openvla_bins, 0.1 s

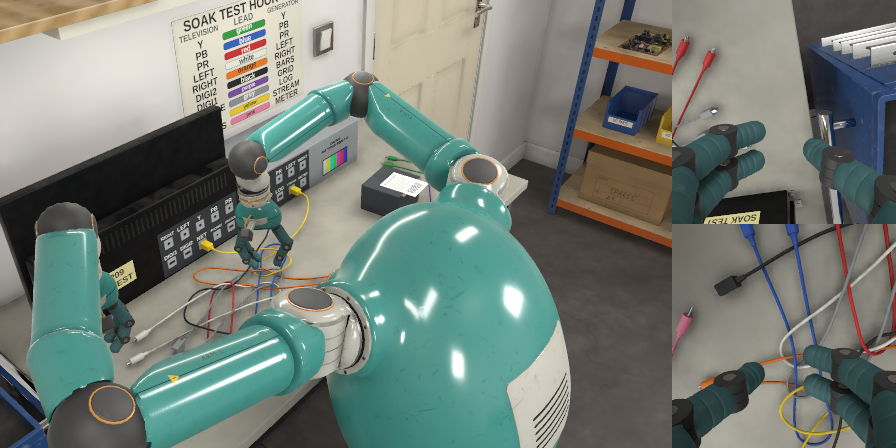R -142 72 1321, 8 80 59, -98 -3 17, 27, tips 0 -22 146, 12 21 147, -12 21 147. L -361 184 981, -7 75 65, -80 35 -49, 26, tips 0 22 146, 12 -21 147, -12 -21 147. Base. Camera 1785, 1 -82 -57

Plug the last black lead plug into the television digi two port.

132 134 124 126 154 141 54 128 128 128 128 128 128 128 128 128 128 128 128 128 128 128 53 128 128 128 128 128 128 128 128 128 128 128 128
